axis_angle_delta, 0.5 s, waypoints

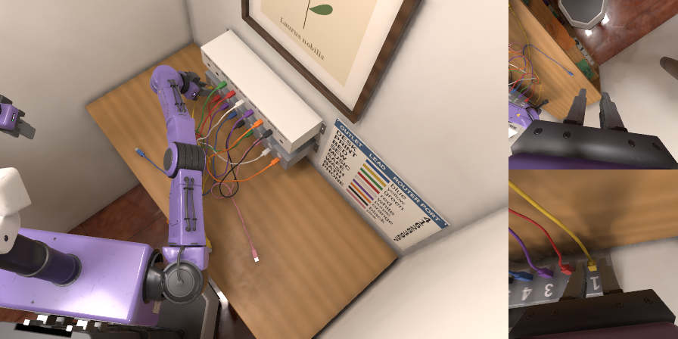R 747 -148 125, 47 -44 -76, 69 73 0, 27. L 354 201 422, 17 0 -99, 0 100 0, 27. Base. Camera -23 -410 1220, 40 4 -91, 13 -99 1

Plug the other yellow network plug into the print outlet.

right position: -3.2 2.5 5.7; rotation: 0.44 -0.05 -0.90 0.7
left position: 0.0 -0.1 0.0
base: 0.0 0.0 0.0
